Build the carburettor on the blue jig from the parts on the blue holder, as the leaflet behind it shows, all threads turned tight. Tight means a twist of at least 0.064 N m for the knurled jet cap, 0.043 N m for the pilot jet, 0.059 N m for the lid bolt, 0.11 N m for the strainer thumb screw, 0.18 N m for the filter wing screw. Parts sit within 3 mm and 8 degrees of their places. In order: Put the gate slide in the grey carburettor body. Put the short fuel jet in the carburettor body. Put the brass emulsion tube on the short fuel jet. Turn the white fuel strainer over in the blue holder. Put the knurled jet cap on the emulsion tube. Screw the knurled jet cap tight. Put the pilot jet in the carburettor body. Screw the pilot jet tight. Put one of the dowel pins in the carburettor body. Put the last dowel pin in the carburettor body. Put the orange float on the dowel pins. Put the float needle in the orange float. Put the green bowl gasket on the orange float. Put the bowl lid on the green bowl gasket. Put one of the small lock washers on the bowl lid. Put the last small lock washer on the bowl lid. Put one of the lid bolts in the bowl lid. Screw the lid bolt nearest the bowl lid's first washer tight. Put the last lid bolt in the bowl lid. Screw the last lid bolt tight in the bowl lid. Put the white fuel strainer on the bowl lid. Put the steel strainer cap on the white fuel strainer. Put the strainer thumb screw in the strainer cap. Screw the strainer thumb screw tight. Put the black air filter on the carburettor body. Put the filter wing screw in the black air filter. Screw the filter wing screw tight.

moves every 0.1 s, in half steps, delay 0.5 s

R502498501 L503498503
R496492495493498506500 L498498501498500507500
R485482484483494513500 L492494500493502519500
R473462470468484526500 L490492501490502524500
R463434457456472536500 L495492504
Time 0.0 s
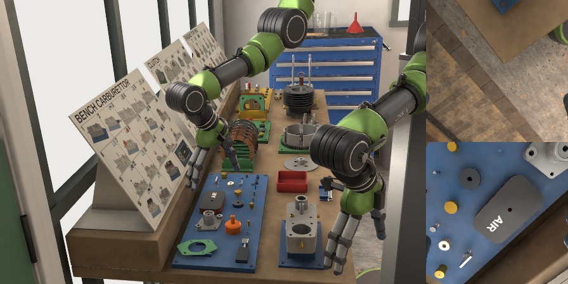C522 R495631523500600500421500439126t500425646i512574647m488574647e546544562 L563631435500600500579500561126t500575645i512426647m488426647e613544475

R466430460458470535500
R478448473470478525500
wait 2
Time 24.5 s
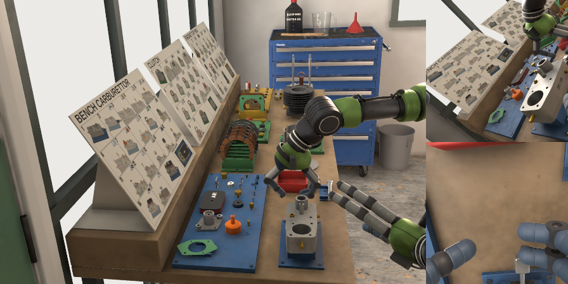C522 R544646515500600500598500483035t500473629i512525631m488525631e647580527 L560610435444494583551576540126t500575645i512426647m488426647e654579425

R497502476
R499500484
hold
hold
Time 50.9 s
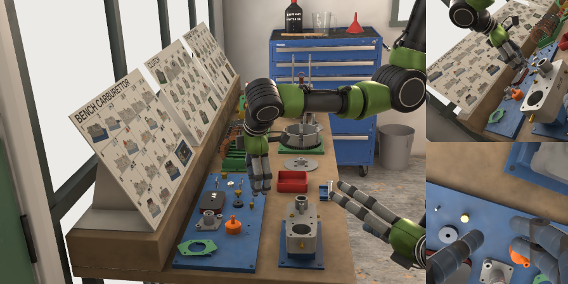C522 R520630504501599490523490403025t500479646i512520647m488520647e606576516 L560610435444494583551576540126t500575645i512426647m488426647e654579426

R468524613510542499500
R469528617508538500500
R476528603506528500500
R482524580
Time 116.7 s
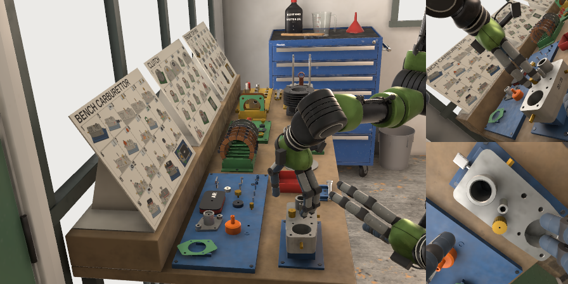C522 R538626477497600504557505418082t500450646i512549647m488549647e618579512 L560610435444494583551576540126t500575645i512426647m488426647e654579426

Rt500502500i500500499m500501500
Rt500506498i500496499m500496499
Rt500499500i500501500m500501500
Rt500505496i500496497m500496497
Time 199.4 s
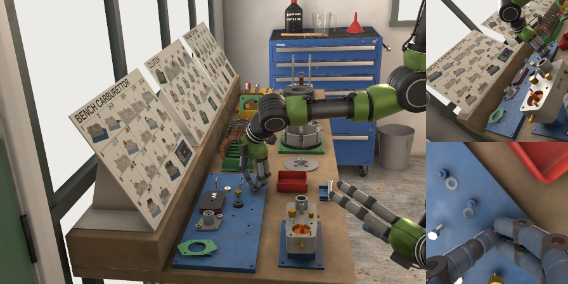C522 R521647537500600500569500428000t500493645i512506647m488505646e619580525 L560610435444494583551576540126t500575645i512426647m488426647e654579426

hold
hold
hold
R505484482
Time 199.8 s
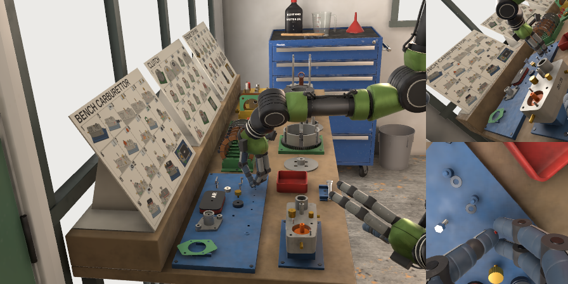C522 R522643537500600500569500428000t500493645i512506647m488504646e620580525 L560610435444494583551576540126t500575645i512426647m488426647e654579426

R511470459
R518456424
R524450395499500498500
R528450373
R531454364499500496500
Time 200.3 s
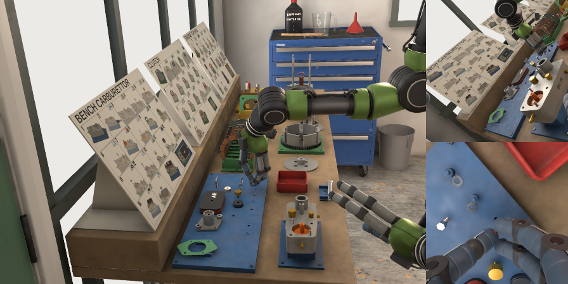C522 R521642537500600500569500428000t500493645i512506647m488504646e620580525 L560610435444494583551576540126t500575645i512426647m488426647e654579426

R532458360
R532462358497500497500
R532464358497500497500
R532466358496500495500
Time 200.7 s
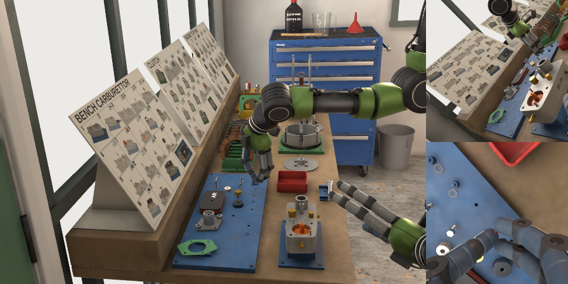C522 R524636526500600500569500428000t500493645i512506647m488504646e622580523 L560610435444494583551576540126t500575645i512426647m488426647e654579426

R533466355
R533468355
R533470355499500496500
R532474360
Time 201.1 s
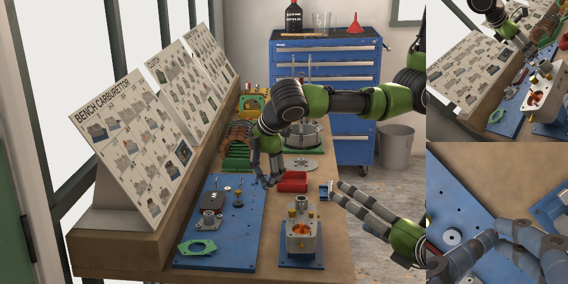C522 R528630507501600500569499428000t500493645i512506647m488504646e622580520 L560610435444494583551576540126t500575645i512426647m488426647e654579425

R528484380
R523490406
R514496442
R509498473498500499500
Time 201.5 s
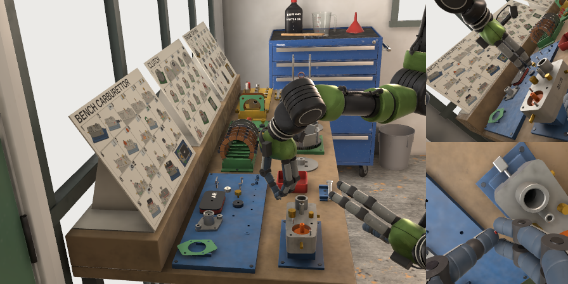C522 R533625485503600499569497428000t500493645i512506647m488504646e618579515 L560610435444494583551576540126t500575645i512426647m488426647e654579426

hold
hold
hold
hold
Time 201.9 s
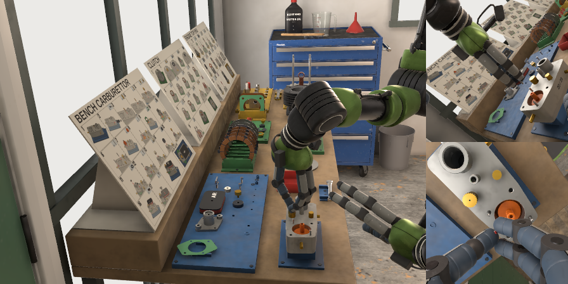C522 R537622465504600499569497428000t500493645i512506647m488504646e613577507 L560610435444494582551576540126t500575645i512426647m488426647e654579426

R510506505
R516512512501500502500
R516518512
R511520509
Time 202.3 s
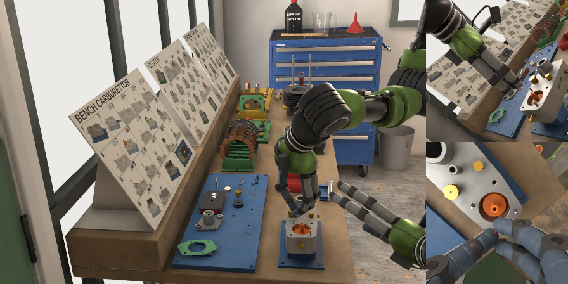C522 R538622461505600499569496428000t500493645i512506647m488504646e612576505 L560610435444494583551576540126t500575645i512426647m488426647e654579426

R506516505
R503514503
R502508501
hold
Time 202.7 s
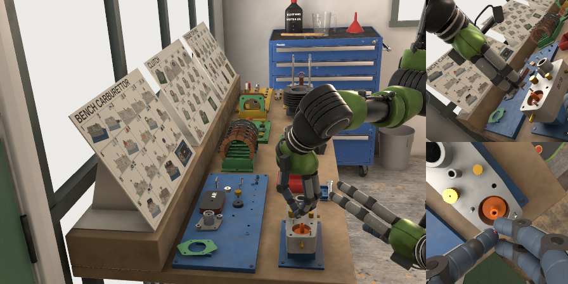C522 R539623462505600499569496428000t500493645i512506647m488504646e613577506 L560610435444494583551576540126t500575645i512426647m488426647e654579426

hold
hold
R502500501501500502500
hold
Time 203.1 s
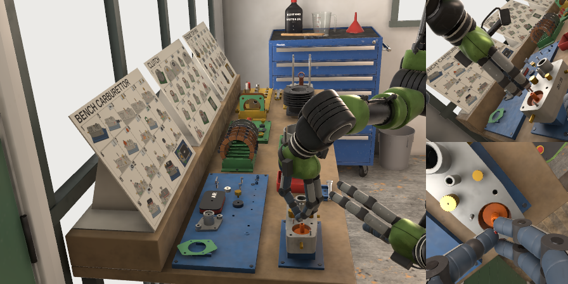C522 R540626462504600499569496428000t500493645i512506647m488504646e615577507 L560610435444494583551576540126t500575645i512426647m488426647e654579426

R502502501
R502504501
R502508501
R502510501
hold
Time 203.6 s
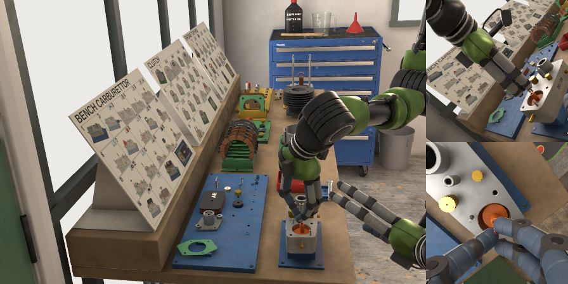C522 R540626462504600499569497428000t500493645i512506647m488504646e615577507 L560610435444494583551576540126t500575645i512426647m488426647e654579426

hold
hold
hold
R502506501
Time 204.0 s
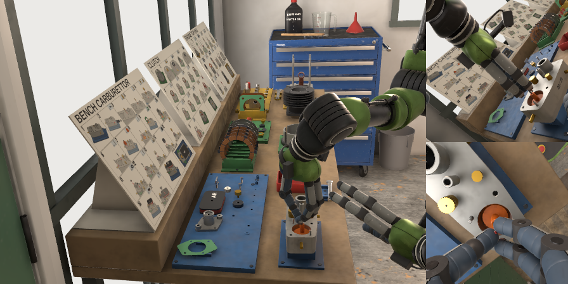C522 R540627463503600499569497428000t500493645i512506647m488504646e615577507 L560610435444494583551576540126t500575645i512426647m488426647e654579425

R502512501
R502512501
R500508500t500502499i500497499
Rt500501500i500499500
Rt500499500i500501500m500501500
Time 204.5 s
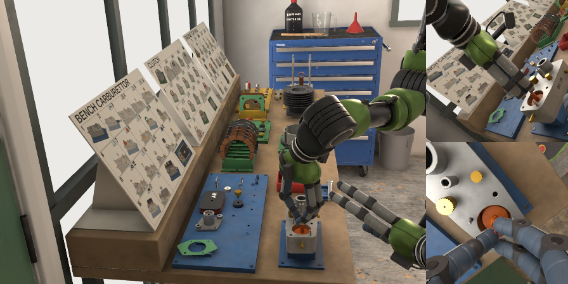C522 R540628463503600499569497428000t500493645i512506647m488504646e615578507 L560610435444494583551576540126t500575645i512426647m488426647e654579425

R502500501t500498500i500502500m500503500
Rt500496500i500503500m500504500
Rt500495500i500504500m500505500
Rt500493500i500508499m500508500
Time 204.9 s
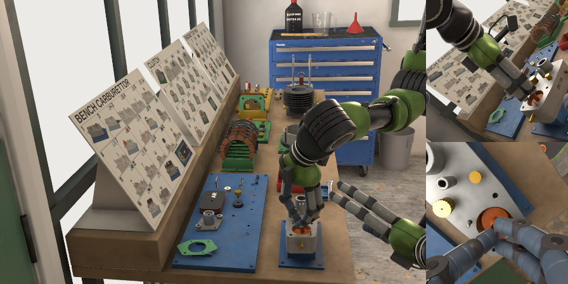C522 R540630462503600499569497428000t500493645i512506647m488504646e615578507 L560610435444494583551576540126t500575645i512426647m488426647e654579425

Rt500495500i500506499m500507501
hold
hold
hold
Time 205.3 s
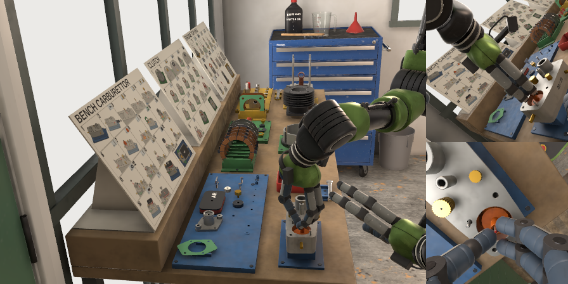C522 R540630462503600499569497428000t500490646i512508647m488507646e615578507 L560610435444494583551576540126t500575645i512426647m488426647e654579426

R502492501
R501484502t500496500i500504500m500505500
R494474502t500488500i500512500m500513500
R485468504500498500500t500480500i500520500m500521500
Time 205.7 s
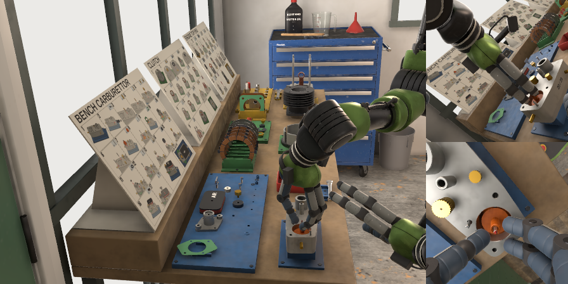C522 R540630462503600499569497428012t500484646i512514646m488514647e615578507 L560610435444494583551576540126t500575645i512426647m488426647e654579425

R464470506500492500500t500475500i500526500m500526500
R445476510500484500500t500472500i500528500m500528500
R431486512501478502500i500521500m500521500
R424494512501474502500
R424502512501472502500
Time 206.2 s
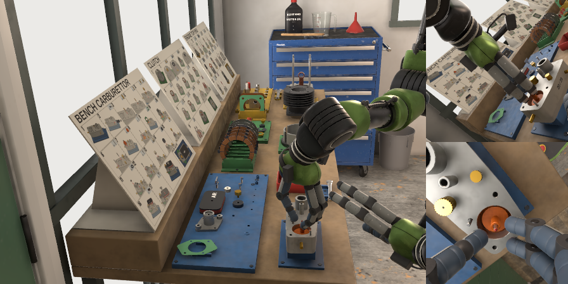C522 R540628463503600499569497428020t500481646i512518646m488518647e615577507 L560610435444494583551576540126t500575645i512426647m488426647e654579426

R426506511499472502500
R427510513499470502500i500501500
R429514512499470502500
R429516512499470502500
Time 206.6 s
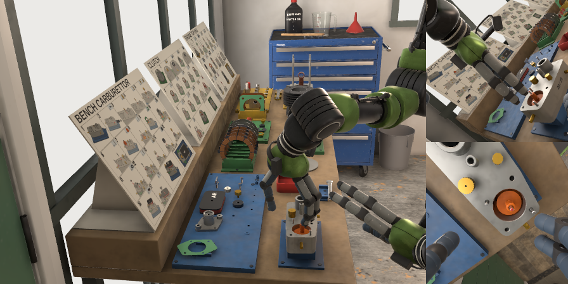C522 R533625463504600499574497432080t500451646i512547647m488548647e611576506 L560610435444494582551576540126t500575645i512426647m488426647e654579426

R429518512499472502500
R428520510499472502500
R426520511499470504500
R424522512499470504500
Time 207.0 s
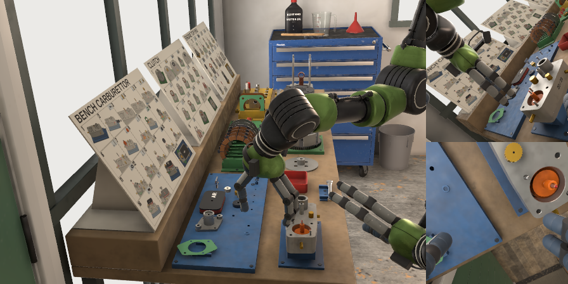C522 R521625465503600500583497444089t500447646i512552647m488553647e605574504 L560610435444494583551576540126t500575645i512426647m488426647e654579426

R425526513499472504500
R425528513499474502500
R425532513499476502500
R426536511499480502500
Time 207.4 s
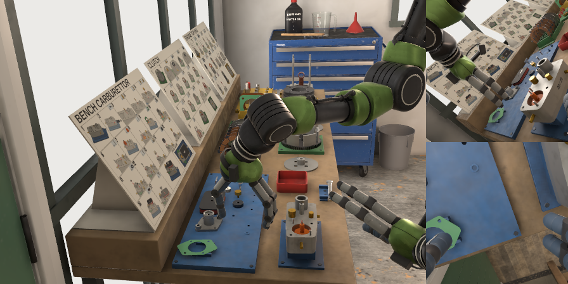C522 R509629467503600500591497458089t500447646i512552647m488553647e598571503 L560610435444494582551576540126t500575645i512426647m488426647e654579426

R431540512499484502500
R446538509
R464534506
R482522503
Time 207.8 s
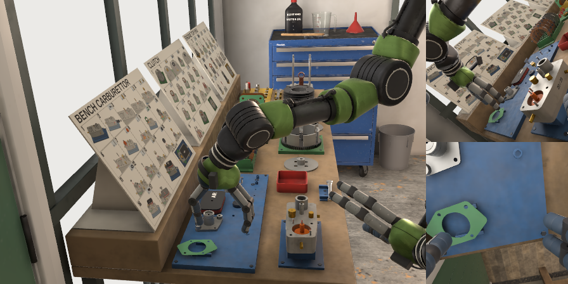C522 R497633468502600500596498473089t500447646i512552647m488553647e590567502 L560610435444494582551576540126t500575645i512426647m488426647e654579426

Rt500499500
Rt500496499
Rt500495499
Rt500495499
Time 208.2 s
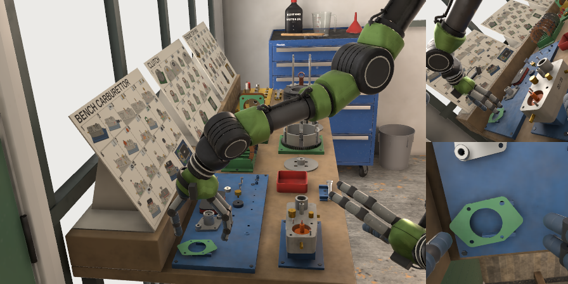C522 R486639470501600500598499482089t500447646i512552647m488553647e579559500 L560610435444494582551576540126t500575645i512426647m488426647e654579426

Rt500494499
R502500501t500501499i500497499m500497499
R522492498500500492500t500503500i500491500m500490500
R546486493498500486500t500504500i500495500
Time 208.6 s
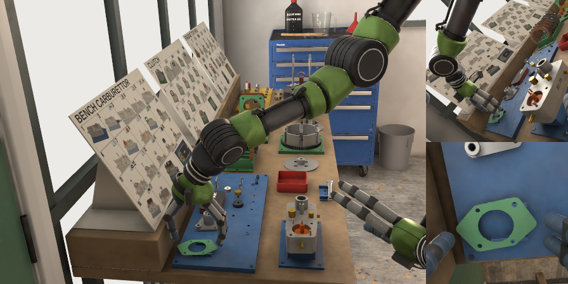C522 R484641470500600500598500483086t500449646i512552647m488553647e575555499 L561610435444494582550576540126t500575645i512426647m488426647e654579426

R566488489498500486500t500505500i500495500m500495500
R572496490499500488500t500502500i500499500m500499500
R554512493498500492500t500503500i500496500m500499500
R532526497t500501500i500499500
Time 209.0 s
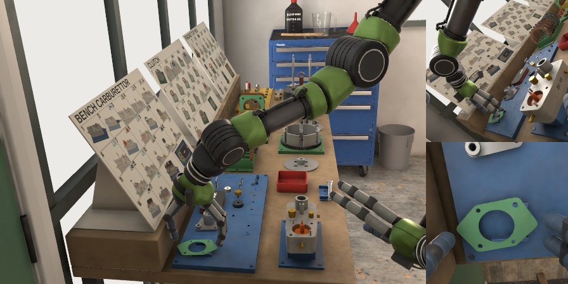C522 R484642470499600500598501483085t500450646i512552647m488552647e576556499 L560610435444494583551576540126t500575645i512426647m488426647e654579425

R512530499t500503500i500497500m500497500
R504528501t500501500i500499500m500499500
R500520500
R504514501
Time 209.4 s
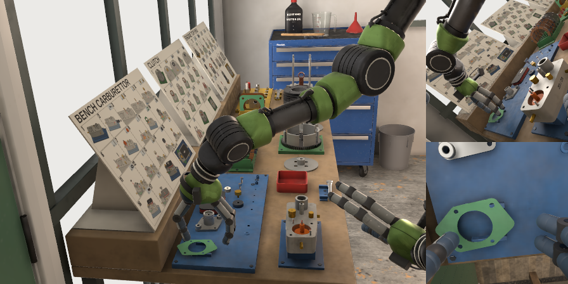C522 R491641468505600499598495483073t500454646i512546647m488544647e582561500 L560610435444494583551576540126t500575645i512426647m488426647e654579426

R515506500
R527502499
R534502496
R536502496
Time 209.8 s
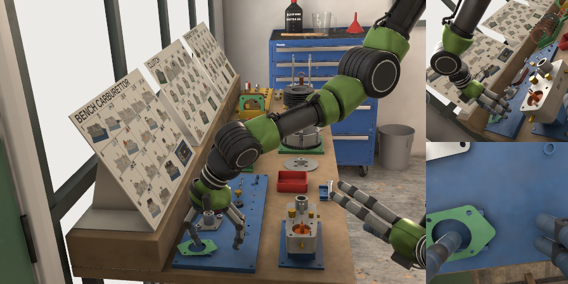C522 R495645468507600499598493483070t500456646i512543647m488543647e583562500 L560610435444494582551576540126t500575645i512426647m488426647e654579426

R525500499
R511496501
R502484501
R495472504t500496500i500504500m500505500
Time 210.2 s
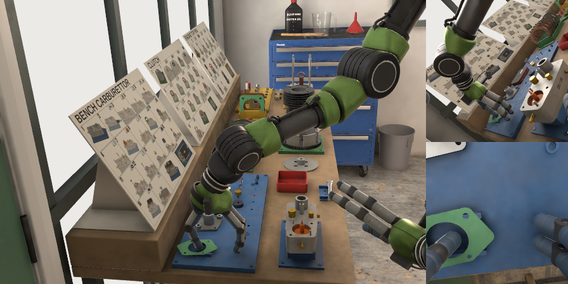C522 R496646468507600499598493483070t500456646i512543647m488543647e584563501 L560610435444494583551576540126t500575645i512426647m488426647e654579426

R473464506501500502500t500490500i500510500m500510500
R447468511502500506500
R429482514503500510500
R427498515503500510500
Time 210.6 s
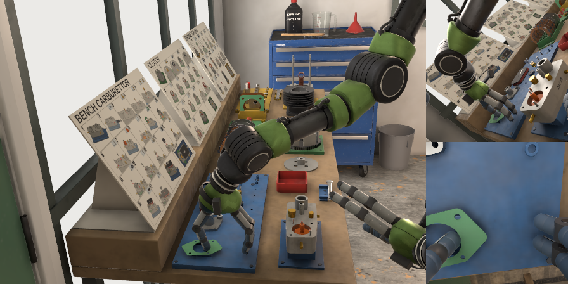C522 R500646467507600499598493483070t500456646i512543647m488543647e588566502 L560610435444494583551576540126t500575645i512426647m488426647e654579426

R449504511
hold
R491500505
hold
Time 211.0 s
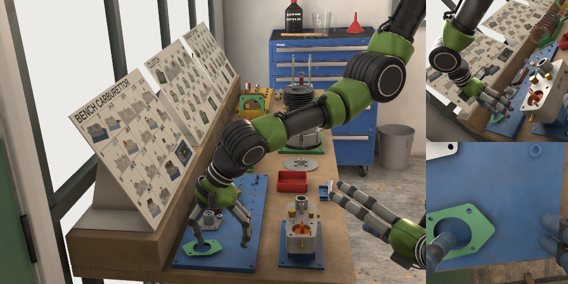C522 R497642468506600499598494483085t500448646i512551647m488550647e586564501 L560610435444494583551576540126t500575645i512426647m488426647e654579426

hold
hold
R500504500
R498510499499498502500
